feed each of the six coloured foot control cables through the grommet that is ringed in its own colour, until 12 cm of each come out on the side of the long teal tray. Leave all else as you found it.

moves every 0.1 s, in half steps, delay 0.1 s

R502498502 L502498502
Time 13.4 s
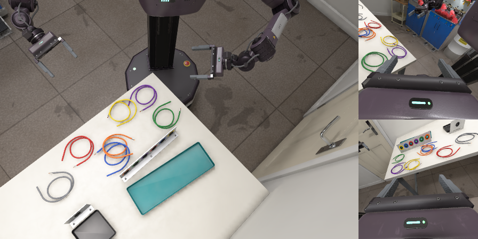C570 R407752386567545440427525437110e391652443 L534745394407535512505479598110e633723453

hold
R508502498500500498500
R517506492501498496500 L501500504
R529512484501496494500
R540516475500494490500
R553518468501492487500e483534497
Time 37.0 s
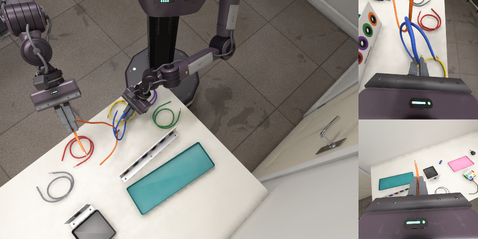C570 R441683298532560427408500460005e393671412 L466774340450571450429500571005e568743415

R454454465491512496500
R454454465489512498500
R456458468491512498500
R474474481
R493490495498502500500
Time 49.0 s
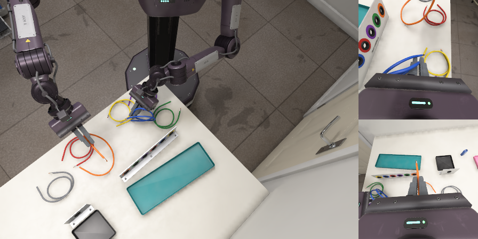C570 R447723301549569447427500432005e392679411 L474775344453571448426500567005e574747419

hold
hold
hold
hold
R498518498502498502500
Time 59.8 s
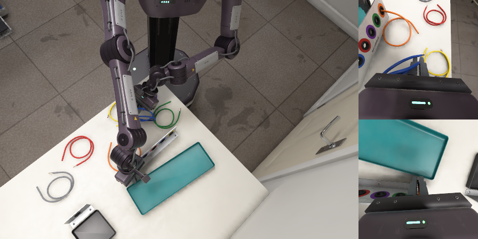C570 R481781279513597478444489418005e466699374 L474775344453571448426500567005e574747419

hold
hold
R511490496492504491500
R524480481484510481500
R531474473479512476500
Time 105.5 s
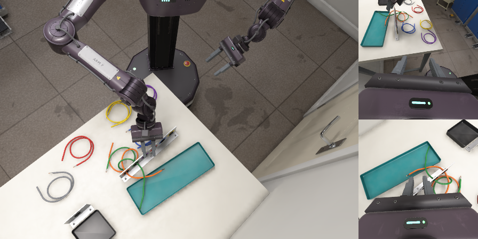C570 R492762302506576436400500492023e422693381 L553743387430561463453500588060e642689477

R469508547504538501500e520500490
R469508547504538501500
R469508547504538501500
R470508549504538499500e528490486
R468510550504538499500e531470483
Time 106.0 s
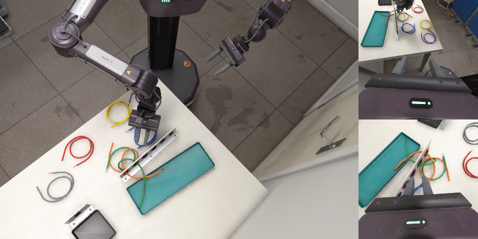C570 R485764314485578440403500524020e426694380 L553743387430561463453500588060e642689477

R468510550504538499497e536460484
R470510551506538499500e542448485
R468508550506538499500e547434488
R468508550506538499500e545436492
R468508550504538499500e542450495
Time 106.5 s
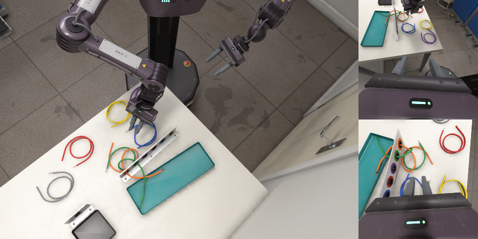C570 R476767327467581451417500556017e434682376 L553743387430561463453500588060e642689477

R466508552503538497500e536460498
R466510552503538497500e529470500
R468512550503538497500e522480499
R466526540503534497500e518490498
R461546527502526498500e514504497
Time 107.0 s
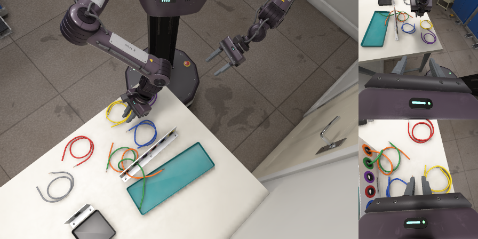C570 R468771340454583467442500582017e442671376 L553743387430561463453500588060e642689477

R468544513502516498500e507512496
R485522505e502510498
R497504503500502500500
R498498502
hold
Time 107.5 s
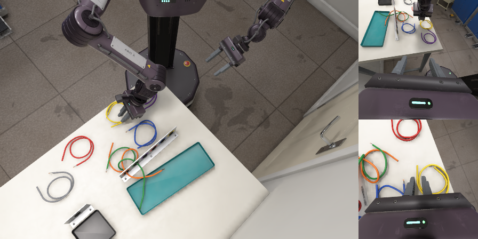C570 R463778343451583473451500587017e444672376 L553743387430561463453500588060e642689477

hold
hold
R500500498
hold
hold
R498500502
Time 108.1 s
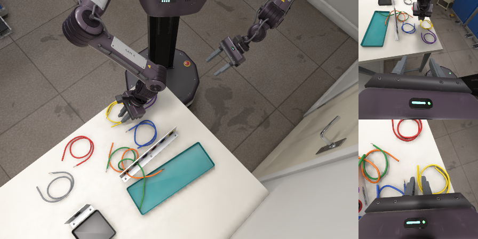C570 R463778342451583473451500587017e444672376 L553743387430561463453500588060e642689477

hold
R494502499
R475510489500498500500
R456518477
R445522473500498500500
R449522474
R468522484500498498500
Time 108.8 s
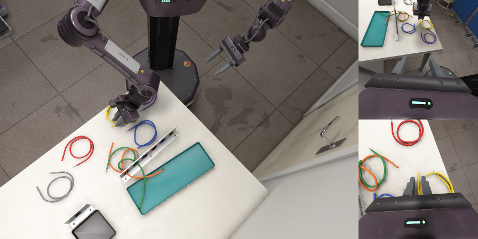C570 R454782337452583473450499587017e438675377 L553743387430561463453500588060e642689477

R493520495500496498500
R520512498500488500500
R542504493500478500500
R551500489500472500500
R547498490498474500500e511510496
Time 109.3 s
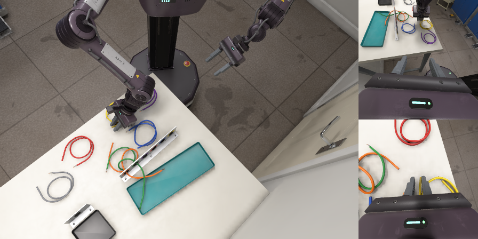C570 R458786334456584467440499580017e440676376 L553743387430561463453500588060e642689477

R530498496498484500500e503512497
R508500500e502510498
hold
hold
hold
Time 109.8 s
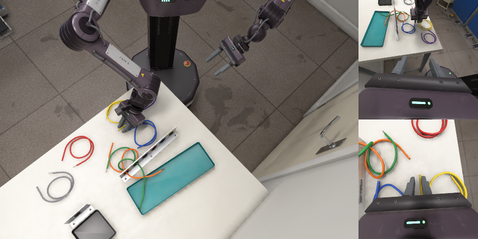C570 R463786333459583463432499573017e440678375 L553743387430561463453500588060e642689477

hold
R508498510500494498500
R521498520500490498500
R525498523500488500500
R523498524500486500500
R519500524500484500500
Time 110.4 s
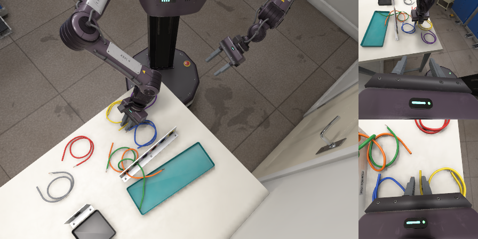C570 R467786337462583460427500568017e441677375 L553743387430561463453500588060e642689477

R518500527500480500500
R516500527500478500500
R515500523500478500500
R509500514e492504502
R501500506500496500500
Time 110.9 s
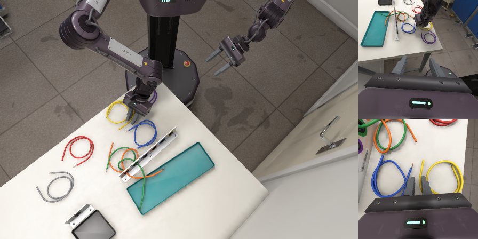C570 R472786343470583454416500554017e441676375 L553743387430561463453500588060e642689477

R498500502
R498498502500500500483
R498498502
hold
hold
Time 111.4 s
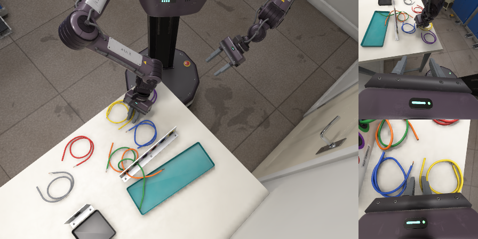C570 R473786343471583453415500553012e440677376 L553743387430561463453500588060e642689477

hold
hold
hold
hold
R498466500500492500500
R498430500500482500500
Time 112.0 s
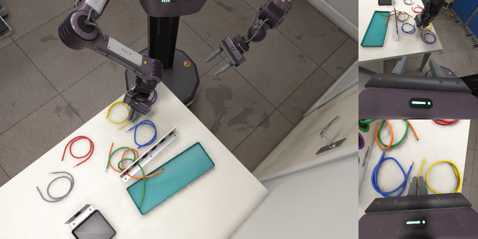C570 R473785343471583453415499552005e438675376 L553743387430561463453500588060e642689477

R496406501498474500500
R496396499498472500500
R496392499498472500500e437440550
R498392500498470500500e439444558
R513396505498468500500e446458554
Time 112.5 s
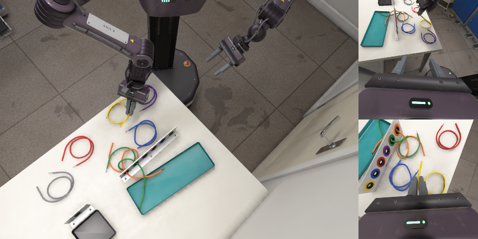C570 R472761343482583446405500532005e424661386 L553743387430561463453500588060e642689477

R533408513496466501500e464470542
R562432524496464501500e498472519
R587458535498466500500e530474496
R600476540498468500500e553474481
R603490542498468500500e562480477
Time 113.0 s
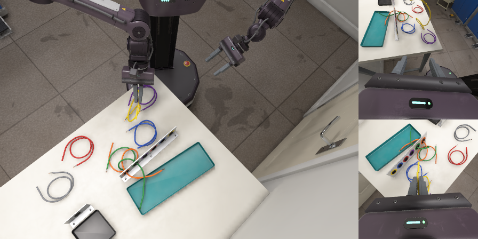C570 R488739349502581441400500497005e423650393 L553743387430561463453500588060e642689476

R596506539498466498500e558492475
R580522530498466498500
R544548507498466498500
R509574486498466498500
R486584472497470497500
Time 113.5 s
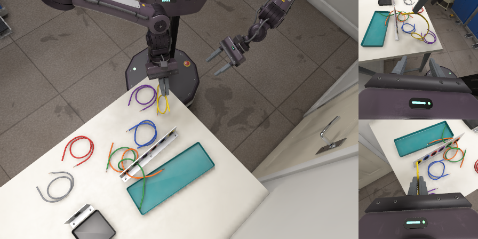C570 R508744355518580443405499468005e431652387 L554743388430561463453500588060e642689476

R475586469499474496500e415606502
R471584469498476498500e411620513
R469580468498480498500e429602521
R471566467498488498500e452574523
R473552471e472554514
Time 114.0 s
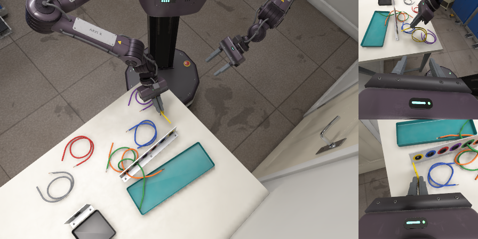C570 R502769346534578448416500445005e410681389 L553743387430561463453500588060e642689477

R482530483500498500500
hold
hold
hold
hold
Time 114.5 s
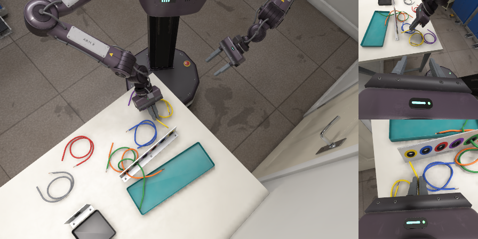C570 R500775342535578448417500444005e408684391 L553743387430561463453500588060e642689477

hold
R502496489500512500500
R506492480500520500500
R512494481500514500500
R517498484
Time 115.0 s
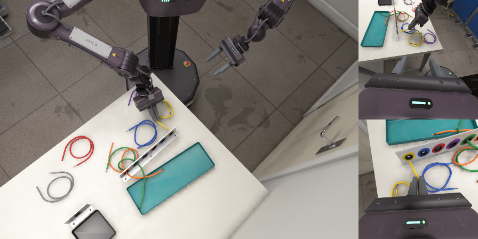C570 R501774340530578446413500451005e412684387 L553743387430561463453500588060e642689477

R517500486
R516500488
R509498492
hold
hold
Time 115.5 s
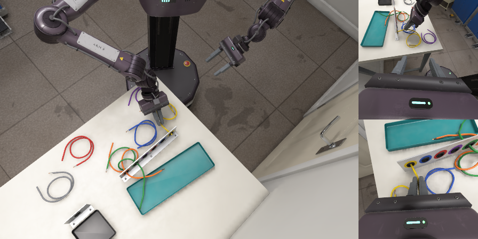C570 R505774336529579446412500452005e416684385 L553743387430561463453500588060e642689477

hold
R514502489500490500500
R530506477502478502500
R535506474505472503500
R532504477505474503525
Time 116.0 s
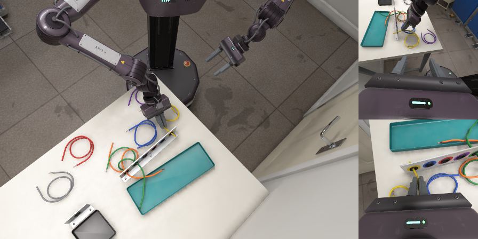C570 R509775333534579450418500443005e418685383 L553743387430561463453500588060e642689477

R520502488502486502500
hold
hold
R496498501
hold
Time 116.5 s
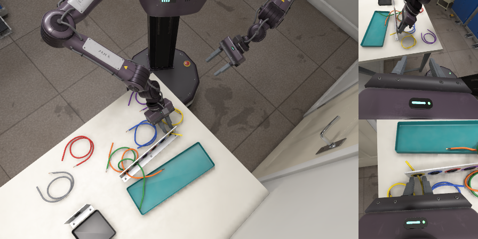C570 R513775330538581455423500436028e422684381 L553743387430561463453500588060e642689477

R498494500500498500505
R499474504505496505500
R501452506510494508500e514460497
R513444501510494508500
R520452496508494507500
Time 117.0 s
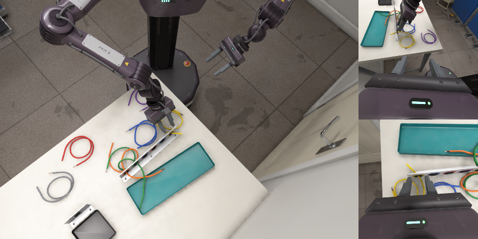C570 R513769330536584460426500433035e423680381 L553743387430561463453500588060e642689477

R516472497
R504490501
hold
hold
R508502498508492510500
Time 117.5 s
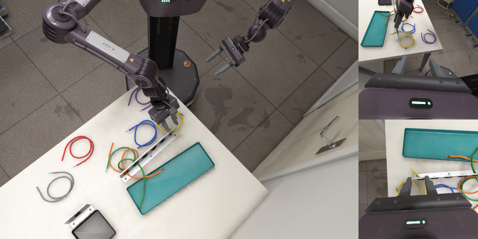C570 R516764330535586463427500432035e426676380 L553743387430561463453500588060e642689477

R517504494518482519503
R523504491521478522500
R521510492519480523500
R519526494514486516500
R515546495506494509500
